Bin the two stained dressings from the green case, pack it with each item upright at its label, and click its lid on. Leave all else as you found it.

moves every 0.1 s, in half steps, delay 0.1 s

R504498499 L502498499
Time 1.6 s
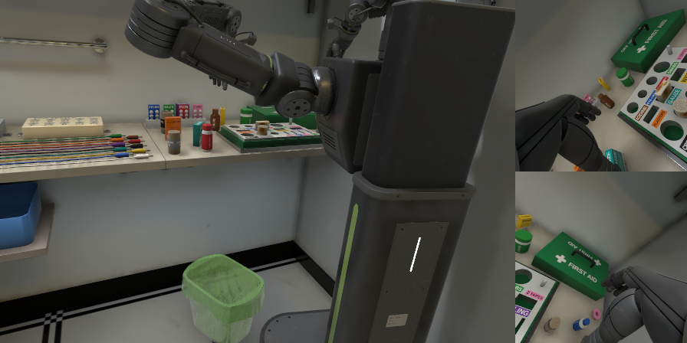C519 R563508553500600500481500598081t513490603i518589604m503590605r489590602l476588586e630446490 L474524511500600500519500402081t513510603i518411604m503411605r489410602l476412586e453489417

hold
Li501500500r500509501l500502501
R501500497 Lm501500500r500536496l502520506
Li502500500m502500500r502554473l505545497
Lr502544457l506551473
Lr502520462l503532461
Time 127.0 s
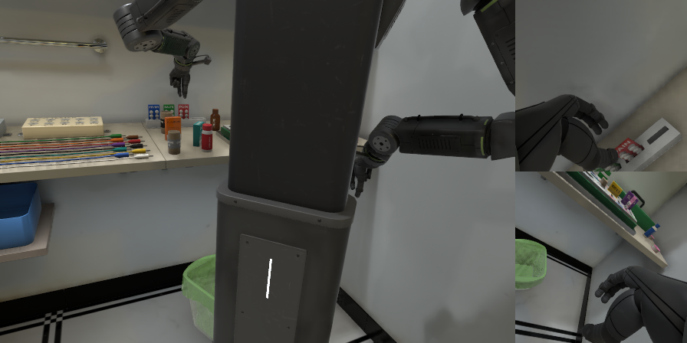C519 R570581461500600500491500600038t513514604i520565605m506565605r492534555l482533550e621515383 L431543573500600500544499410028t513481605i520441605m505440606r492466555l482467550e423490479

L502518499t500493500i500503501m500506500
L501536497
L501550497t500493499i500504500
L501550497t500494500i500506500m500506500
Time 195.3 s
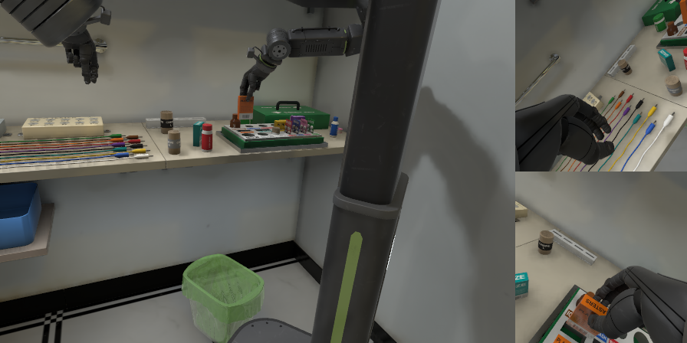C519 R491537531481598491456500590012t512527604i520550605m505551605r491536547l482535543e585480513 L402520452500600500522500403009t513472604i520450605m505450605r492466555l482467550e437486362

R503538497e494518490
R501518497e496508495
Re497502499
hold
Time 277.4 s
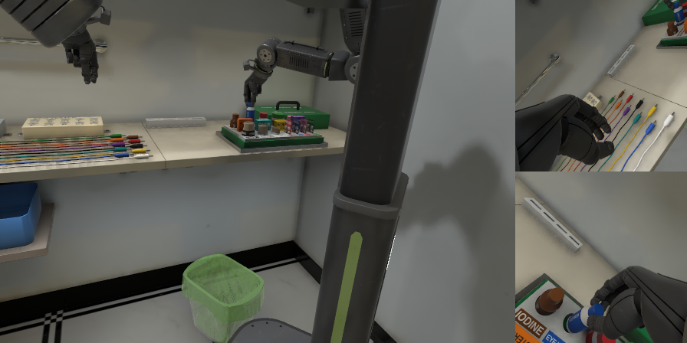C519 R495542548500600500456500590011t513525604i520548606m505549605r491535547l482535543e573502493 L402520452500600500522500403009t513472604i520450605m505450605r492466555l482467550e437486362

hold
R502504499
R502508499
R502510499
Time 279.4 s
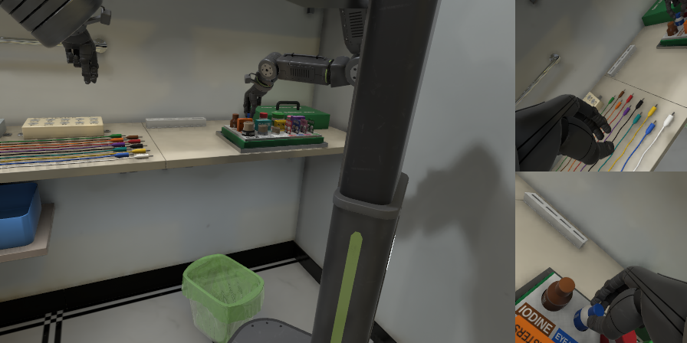C519 R495553549495600500456498590011t512525604i519548606m505549605r491536547l482535543e572503489 L402520452500600500522500403009t513472604i520450605m505450605r492466555l482467550e437486362

R502498499
hold
hold
hold
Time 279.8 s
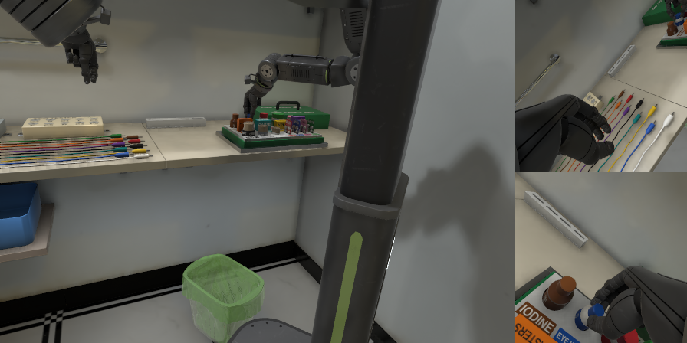C519 R495553549495600500456498590011t512525604i519548606m505549605r491536547l482535543e572503489 L402520452500600500522500403009t513472604i520450605m505450605r492466555l482467550e437486362

hold
hold
Rt501509498i499494498m500497499
Rt500504499i500498499m500499499
Rt500499500i500501500m500501500
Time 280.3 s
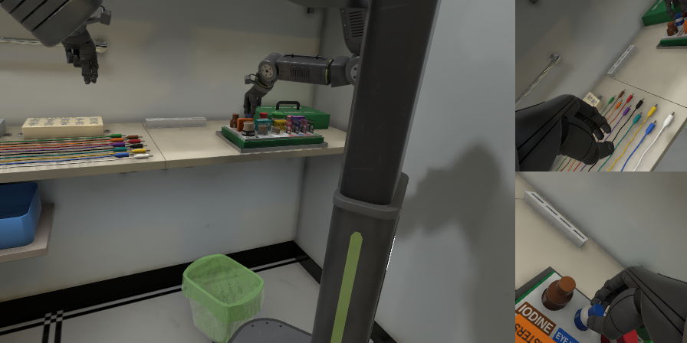C519 R495553549495600500456498590012t512525604i519548606m505549605r491536547l482535543e572503490 L402520452500600500522500403009t513472604i520450605m505450605r492466555l482467550e437486362

Rt500499500i500501500
Rt500498500i499502500m500502500
Rt500498500i499502500m500503500
Rt500495500i500506500m500506500r500500501l500500501
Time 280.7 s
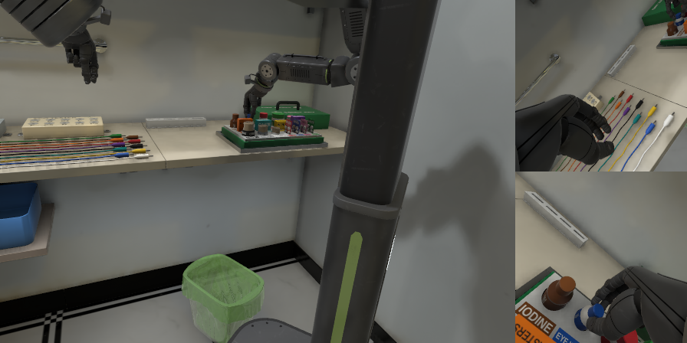C519 R495553549495600500456498590016t512523604i519550606m505551605r491536547l482535543e572503490 L402520452500600500522500403009t513472604i520450605m505450605r492466555l482467550e437486362

Ri500508500m500507500l500500502
R501498497t500498500r500498505l500499502
Rt500501500i501504500r500499503l501498505
hold
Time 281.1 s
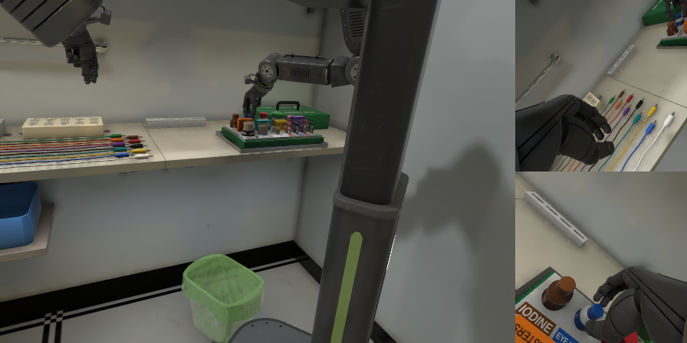C519 R495553549495600500456498590027t512519604i519558606m505558605r491534550l482534545e572503489 L402520452500600500522500403009t513472604i520450605m505450605r492466555l482467550e437486362

Rr500500502l500500503
Rl500500502
hold
R502496499r500500502
R503472501
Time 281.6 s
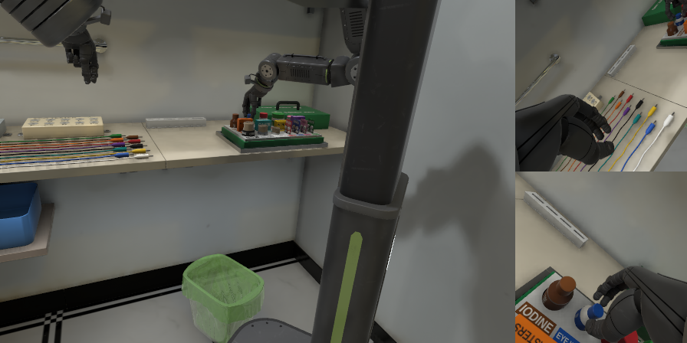C519 R495553549495600500456498590026t512520604i520559606m505559605r492534553l482533549e572503489 L402520452500600500522500403009t513472604i520450605m505450605r492466555l482467550e437486362

R507444508503500501500r500500502
R526434535504502500500
R547442568507502502500
R564458595509502501500
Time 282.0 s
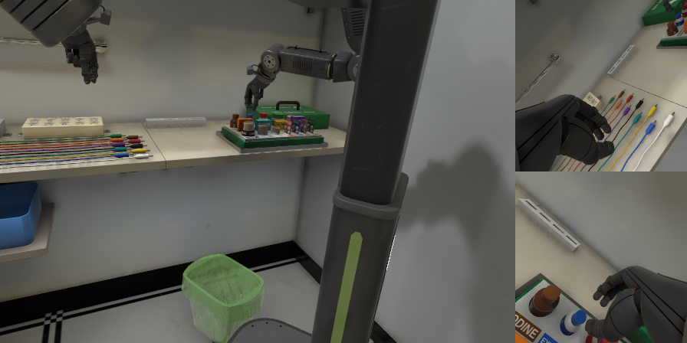C519 R497544552495600501457497590026t512520604i520559606m505559605r492534555l482533550e574501491 L402520452500600500522500403009t513472604i520450605m505450605r492466555l482467550e437486362

R571468608510502503500
R573476611510502503500
R573478611510504503500
R573478611509504501500
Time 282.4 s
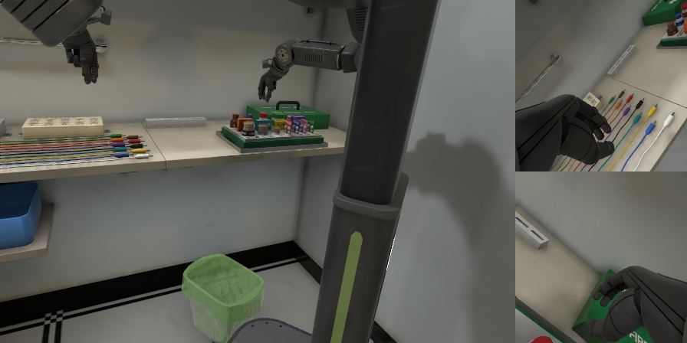C519 R509539572493600506458491590026t512520604i520559606m505559605r492534555l482533550e580494499 L402520452500600500522500403009t513472604i520450605m505450605r492466555l482467550e437486362

R575478611509504501500
R575478611509502501500
R574478609511502502500
R574482609511502502500
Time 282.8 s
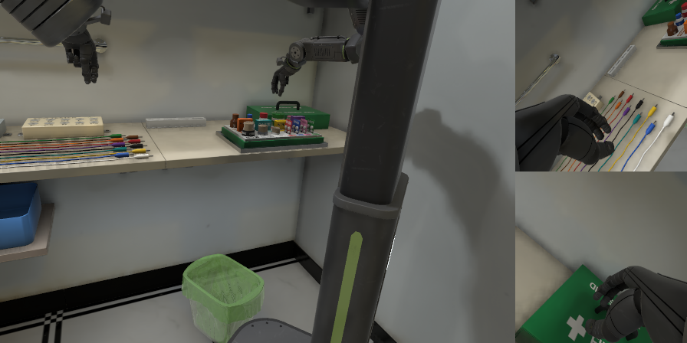C519 R522536592493599511459487590026t512520604i520559606m505559605r492534555l482533550e583487508 L402520452500600500522500403009t513472604i520450605m505450605r492466555l482467550e437486362

R571490606511504502500
R559520587511504500500
R542550559509504501500
R522550530506502500500
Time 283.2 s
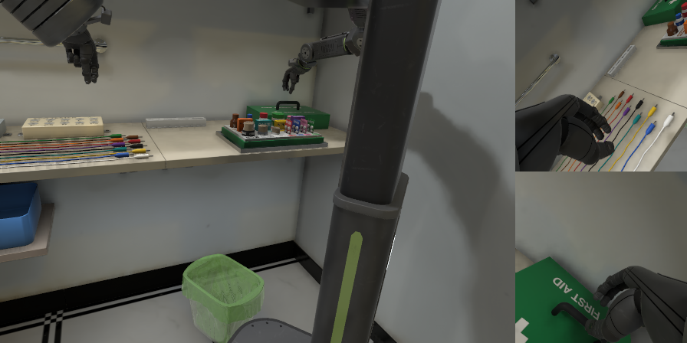C519 R533536610492598517461481590026t512520604i520559606m505559605r492534555l482533550e581480517 L402520452500600500522500403009t513472604i520450605m505450605r492466555l482467550e437486362

hold
R502508499
hold
hold
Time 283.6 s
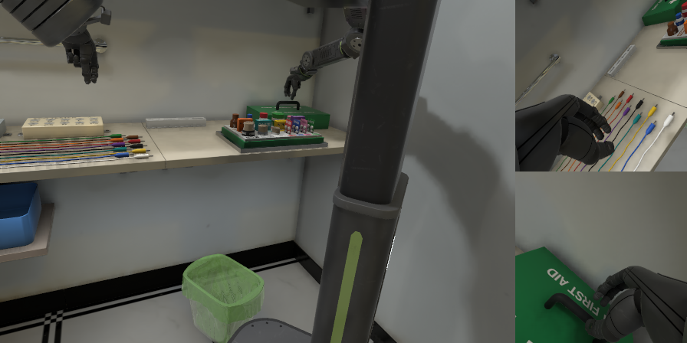C519 R535542613492598519461479590026t512520604i520559606m505559605r492534555l482533550e577480519 L402520452500600500522500403009t513472604i520450605m505450605r492466555l482467550e437486362

R499520498
R497542499
R497556499
R497554499
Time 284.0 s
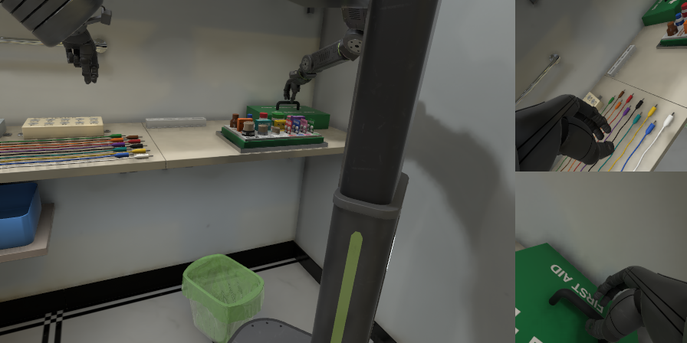C519 R535546613492598519461479590026t512520604i520559606m505559605r492534555l482533550e575481520 L402520452500600500522500403009t513472604i520450605m505450605r492466555l482467550e437486362

R499536498
hold
hold
hold
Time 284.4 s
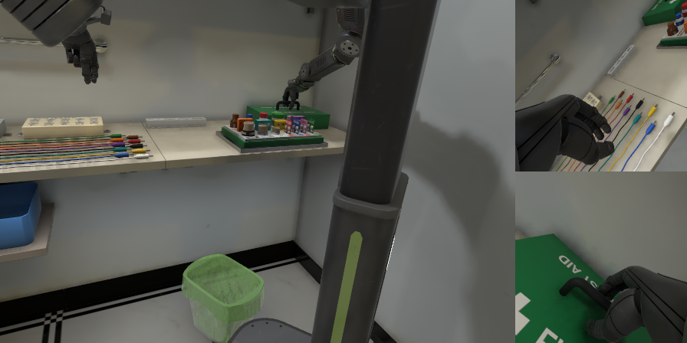C519 R534553613492598519461479590026t512520604i520559606m505559605r492534555l482533550e570483521 L402520452500600500522500403009t513472604i520450605m505450605r492466555l482467550e437486362

hold
Rt500503500i500495499m500497500
Rt500505500i500493499m500495500
Rm500495500
Rt500504500i500495500m500495500
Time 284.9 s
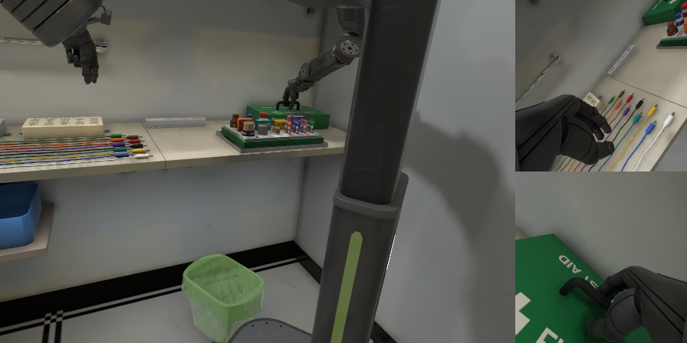C519 R534553613492598519461479590021t512522604i520555605m505556605r492534555l482533550e570483521 L402520452500600500522500403009t513472604i520450605m505450605r492466555l482467550e437486362

Rt500504500i500496500m500495500
Rt500504500i500496500m500495500
Rt500504500i500495500m500495500
Rt500504500i500496500m500495500
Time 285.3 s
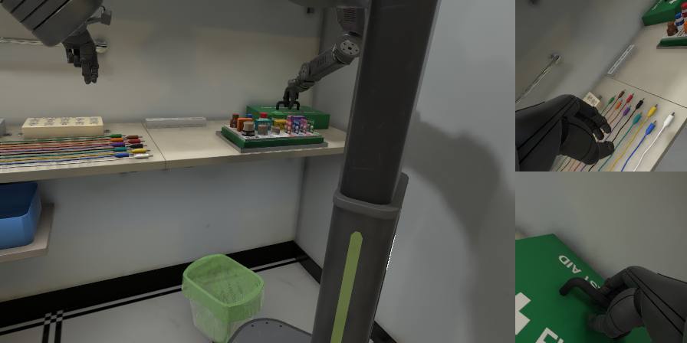C519 R534553613492598519461479590010t512527604i520549605m505550605r492534555l482533550e570483521 L402520452500600500522500403009t513472604i520450605m505450605r492466555l482467550e437486362

Rt500505500i500495500m500495500
Rt500505500i499500500m500495500
Rt500505500i499500500
Rt500502499i499498499m500499499
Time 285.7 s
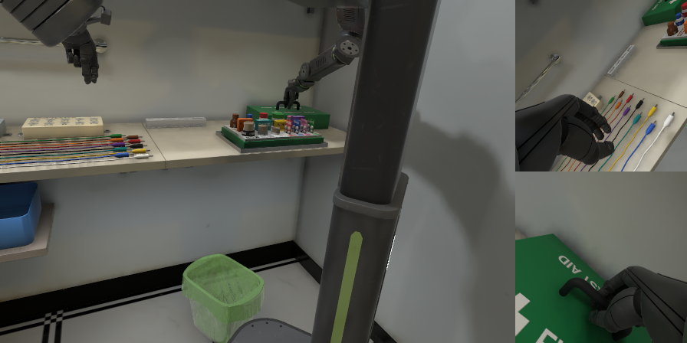C519 R534553614492598519461479590000t513533605i521546606m505544606r492534555l482533550e570483521 L402520452500600500522500403009t513472604i520450605m505450605r492466555l482467550e437486362

R500498496t501511496i499492498m500494497r500500499
Rt503524488i497485494m499488493r500500498l500500498
Rt505534478i495480490m498482488l501500498
Rt505534476i494480489m498483488r500500498
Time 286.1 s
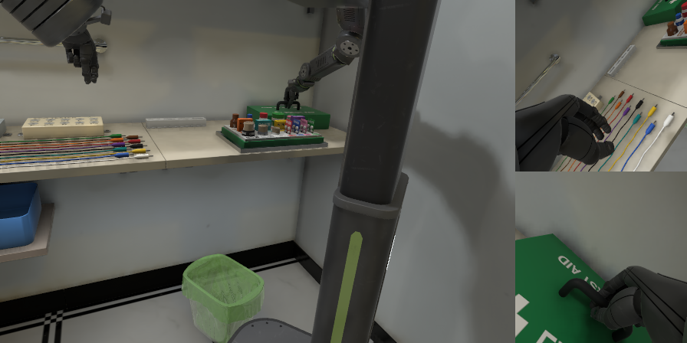C519 R534553613492598519461479590000t513537603i520544605m505541605r492534554l482533549e570483521 L402520452500600500522500403009t513472604i520450605m505450605r492466555l482467550e437486362

Rt505532478r500500498l501501498
Rt505530479i494479488m499491494r500500498
Rm499492495r500500498l500500498
Rr500500498l500500498
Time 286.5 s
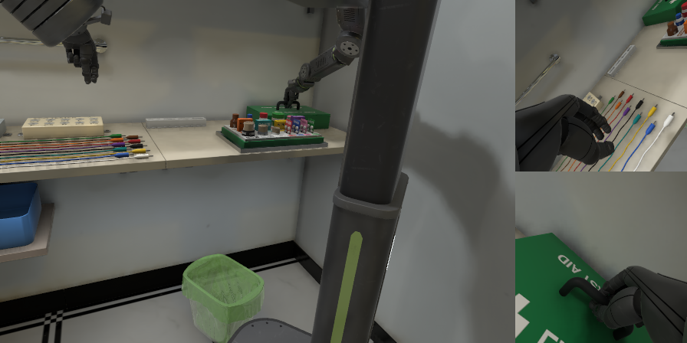C519 R534553613492598519461479590000t514541602i520543605m504534600r492534552l483533547e570483521 L402520452500600500522500403009t513472604i520450605m505450605r492466555l482467550e437486362

Ri494479488r500500498
Rt504529480m499492496r500500498l500500498
Rr500501498l500501498
Rm499493496
R501490497r500501499
R501466497r500501499l500501499
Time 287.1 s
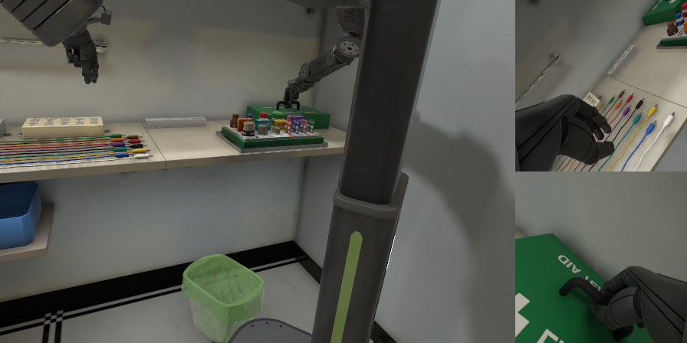C519 R534553613492598519461479590000t514541602i520543605m504534600r492535548l482534543e570483521 L402520452500600500522500403009t513472604i520450605m505450605r492466555l482467550e437486362

R501438497
R502412495
R500394489
R495390476500498500500i494478487m499494497
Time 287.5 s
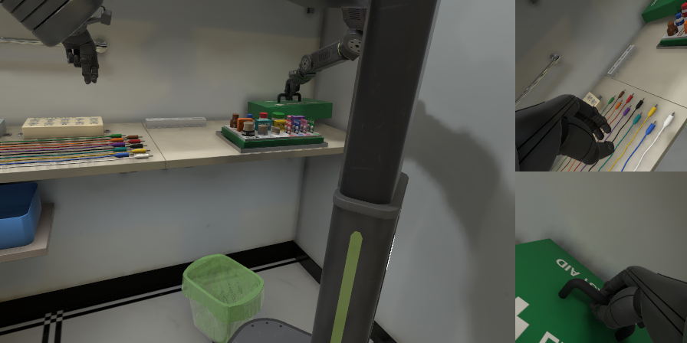C519 R534542613492598519461479590000t514541602i520543605m504534600r492536547l482535542e575481520 L402520452500600500522500403009t513472604i520450605m505450605r492466555l482467550e437486362

R490398457
R484418436
R479436416500498500500i494478487
R475458402
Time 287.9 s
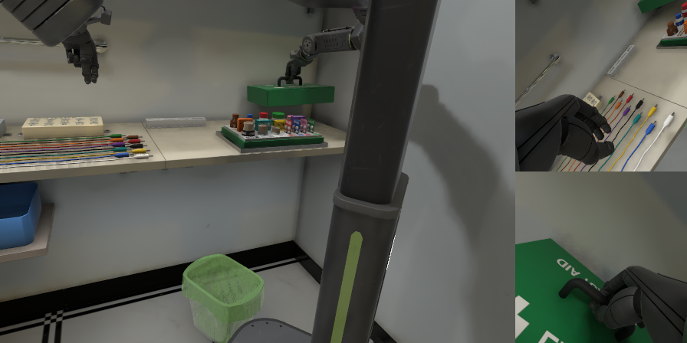C519 R532526606492598519461479589000t514541602i520543605m504534600r492536547l482535542e585478515 L402520452500600500522500403009t513472604i520450605m505450605r492466555l482467550e437486362

R473474395
R471486391501498502500
R471490391
R473492390498498501500
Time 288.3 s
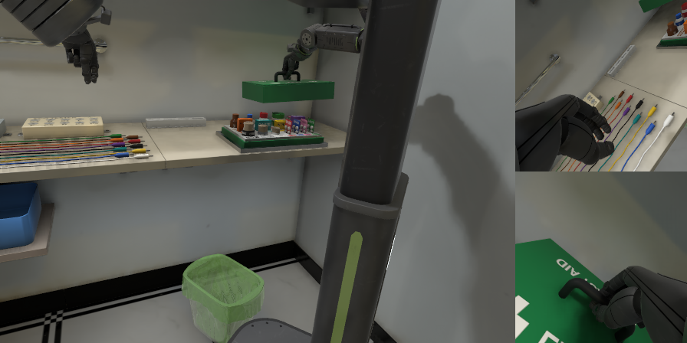C519 R528521588492598520460478589000t514541602i520543605m504534601r492536547l482535542e591482504 L402520452500600500522500403009t513472604i520450605m505450605r492466555l482467550e437486362

R471492391498498501500
R470492389t503528481i493477487m499495498e511520440
R470492389498496501500
R470492389
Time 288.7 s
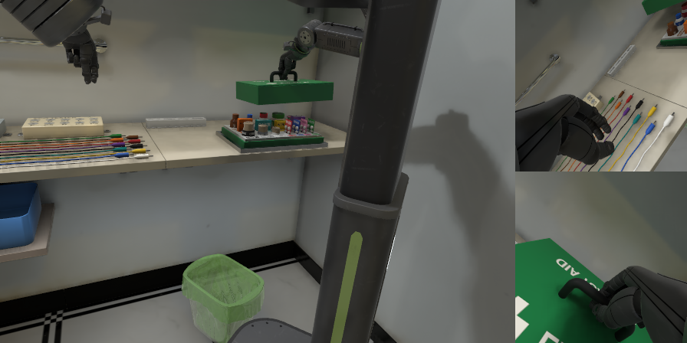C519 R523520569491598520459478589000t514541602i520543605m505534601r492536547l482535542e593487492 L402520452500600500522500403009t513472604i520450605m505450605r492466555l482467550e437486362

R470496389
R471504391
R473518397
R479540416498498501500
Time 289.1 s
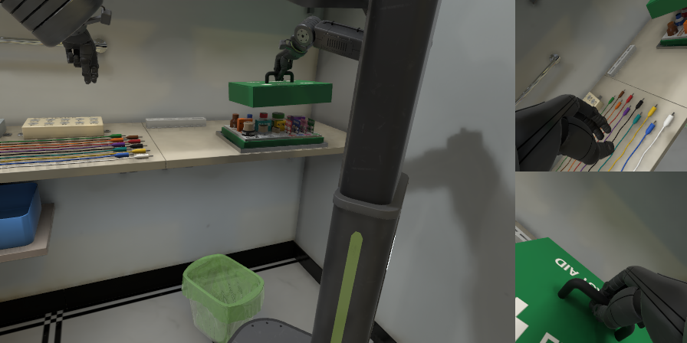C519 R518520550491598520459478588000t514541602i521543605m505534601r492536547l482535542e594491480 L402520452500600500522500403009t513472604i520450605m505450605r492466555l482467550e437486362

R483554440i493477486m499496499
R492544467
R496522484500498500500
Rt502529480i493476485
